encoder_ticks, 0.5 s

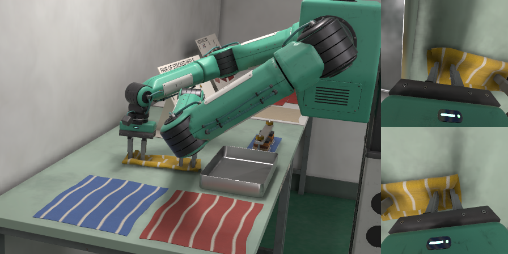R joints 67 20 -89 75 -110 77 -40, 639 -75 15, 0 1 -100, 99 11 0, 29. L joints 53 6 -82 90 -127 93 -3, 470 -89 16, 0 0 -100, 99 12 0, 29. Torso joints 701. Base. Camera 57 1608 614, 23 -94 -26, -97 -25 6
2807,2277,1036,2904,801,2926,1598,29,2646,2119,1116,3075,601,3103,2019,29,701,0,0,2048

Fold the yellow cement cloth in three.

2810,2265,1039,2875,808,2925,1579,46,2642,2118,1111,3089,598,3108,2034,46,701,0,0,2048
